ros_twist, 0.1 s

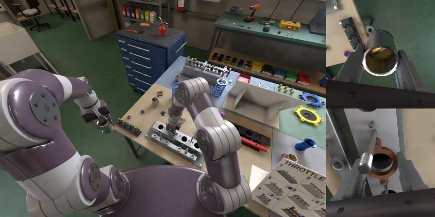R 419 -64 831, -1 0 -100, 86 -50 -1, 52. L 327 282 1093, -1 0 -100, -54 84 1, 50. Base. Head 0 52. Camera 17 1 1603, 61 0 -79, 0 -100 0

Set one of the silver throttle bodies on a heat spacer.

right_twist: {linear: {x: 0.002, y: 0.000, z: -0.010}, angular: {x: 0.00, y: 0.00, z: 0.00}}
right_gripper: {position: 0.042}
left_twist: {linear: {x: 0.000, y: 0.000, z: 0.000}, angular: {x: 0.00, y: 0.00, z: 0.00}}
left_gripper: {position: 0.040}
cmd_vel: {linear: {x: 0.000, y: 0.000}, angular: {z: 0.00}}
head: {pan: 0.00, tilt: 0.00}
